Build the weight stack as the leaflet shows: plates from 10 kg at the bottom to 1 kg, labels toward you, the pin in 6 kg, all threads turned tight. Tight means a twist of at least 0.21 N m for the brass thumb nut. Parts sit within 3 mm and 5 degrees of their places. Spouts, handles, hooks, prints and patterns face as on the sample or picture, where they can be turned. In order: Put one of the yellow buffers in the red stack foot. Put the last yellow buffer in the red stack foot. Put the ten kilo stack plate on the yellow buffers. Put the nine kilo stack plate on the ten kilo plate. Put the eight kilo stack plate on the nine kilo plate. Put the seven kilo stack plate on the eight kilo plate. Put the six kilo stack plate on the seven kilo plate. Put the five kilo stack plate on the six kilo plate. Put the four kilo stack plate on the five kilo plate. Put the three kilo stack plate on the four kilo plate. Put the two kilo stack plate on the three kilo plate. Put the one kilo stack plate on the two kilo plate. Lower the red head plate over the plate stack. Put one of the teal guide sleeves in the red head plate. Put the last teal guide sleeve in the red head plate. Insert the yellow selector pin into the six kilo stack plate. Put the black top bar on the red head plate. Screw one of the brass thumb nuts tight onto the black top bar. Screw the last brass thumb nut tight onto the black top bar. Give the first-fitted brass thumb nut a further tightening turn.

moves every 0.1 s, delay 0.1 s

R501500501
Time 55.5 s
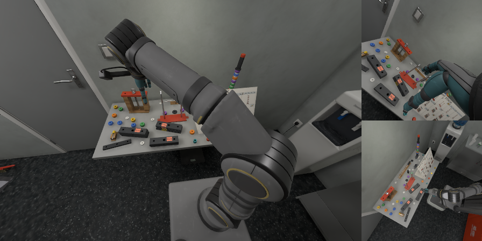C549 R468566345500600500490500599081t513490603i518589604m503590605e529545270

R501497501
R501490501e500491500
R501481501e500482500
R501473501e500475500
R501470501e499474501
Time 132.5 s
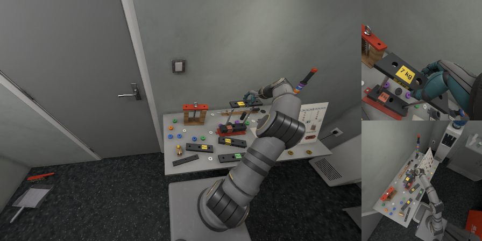C549 R603622392487599501498498600042t513515604i518569605m504572605e569568301

R499515499
R499516499
R500515500
R500509499
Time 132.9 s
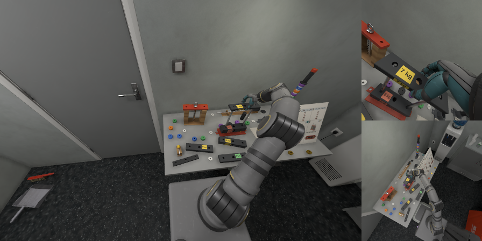C549 R602627392485599500497499600042t513516604i518569605m503572605e570569302

hold
hold
hold
R500492500
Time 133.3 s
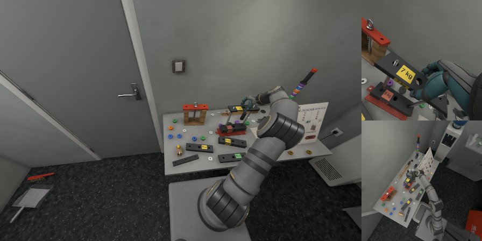C549 R603631392485599500498499600042t513516604i518569605m503572605e570570302

R500488500
R500487501500500499500
R499490500500500498500
hold
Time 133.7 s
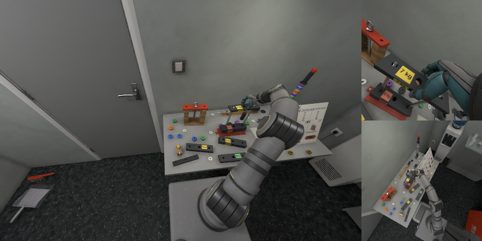C549 R603628392486599500497499600042t513516604i518569605m503572605e569569302

R500495499
hold
hold
hold
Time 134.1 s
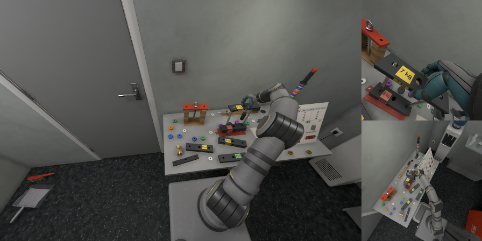C549 R603628392487599500497499600042t513516604i518569605m503572605e569569302

R500496500499500502500
R500497500499500503500
R500503500
R499508499
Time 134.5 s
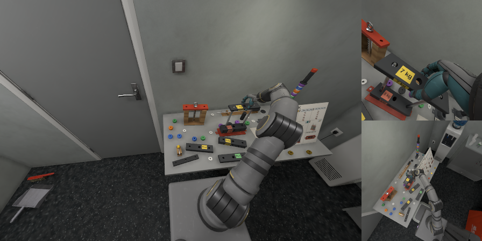C549 R603628392485599499497500600042t513516604i518569605m503572605e570570302

R499506499
hold
hold
hold
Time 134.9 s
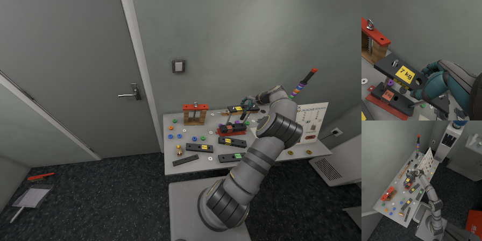C549 R603631392484599499497500600042t513516604i518569605m503572605e570571303

R500507499500500501500
R500520499
R500536498
R499546499
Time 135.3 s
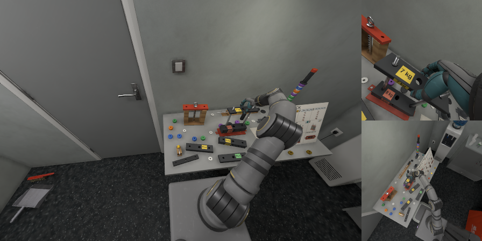C549 R603638392483599499497501600042t513516604i518569605m503572605e572573303

R499551499
R499554499
R499554499
R499553499
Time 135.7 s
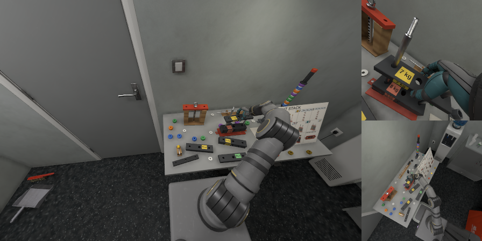C549 R603658392483599499497501600042t513516604i518569605m503572605e576580306

R499547500
R499538501t503534487
R499526501
R499516501
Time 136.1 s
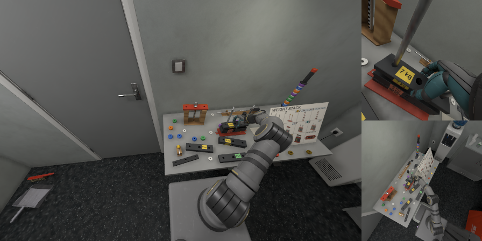C549 R602673392483599499497501600042t513516604i518569605m503572605e579588308

R500506501
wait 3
R499501500t501519496i500489499m500493499
Rt500501500i500500501m500500501
R499499499t500499500i500501500m500501500
